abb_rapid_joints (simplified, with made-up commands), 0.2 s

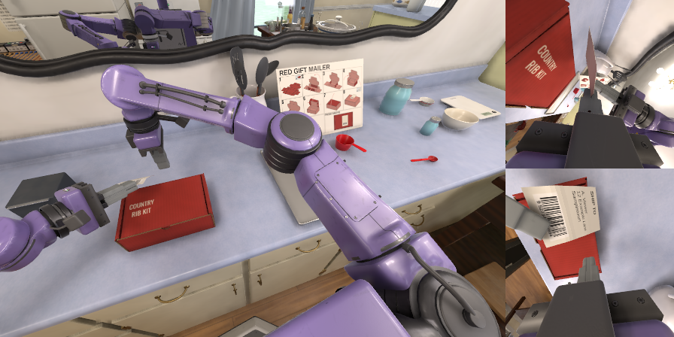R joints 105 -1 88 51 -35 -121 11, 573 34 173, 0 0 -100, 99 -12 0, 0. L joints 134 68 38 125 2 -8 26, 524 120 172, 54 -79 -29, 42 -5 90, 0. Torso joints 752. Base. Camera 123 -33 554, 63 -29 -72, -42 -91 0
T_ROB_R: MoveAbsJ [105.4,-0.9,88.2,51.1,-35.3,-121.1,10.9], v10, fine, tool0;
T_ROB_R: g_MoveTo 0.0;
T_ROB_L: MoveAbsJ [134.3,67.6,38.4,124.7,2.3,-7.8,26.0], v10, fine, tool0;
T_ROB_L: g_MoveTo 0.4;
Set_torso [752.1];
Set_base [0.0,0.0,0.0];

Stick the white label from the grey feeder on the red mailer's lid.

T_ROB_R: MoveAbsJ [105.4,-0.8,88.2,51.3,-35.3,-121.0,10.9], v10, fine, tool0;
T_ROB_L: MoveAbsJ [140.4,53.6,37.6,128.4,8.4,0.2,34.4], v300, fine, tool0;
T_ROB_L: g_MoveTo 0.1;
